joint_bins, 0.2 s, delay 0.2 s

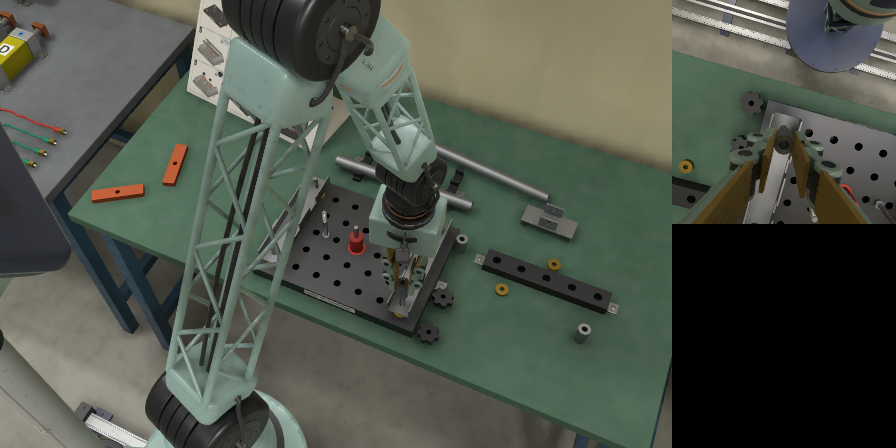R joints 38 20 142 0 19 -26, 391 -278 146, 0 0 -100, 19 98 0, 24. Torso joints 92. Base. Camera -335 -282 1368, 57 10 -82, 12 -99 -4

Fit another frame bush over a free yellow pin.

128 130 129 128 125 128 20 128 128 128 128
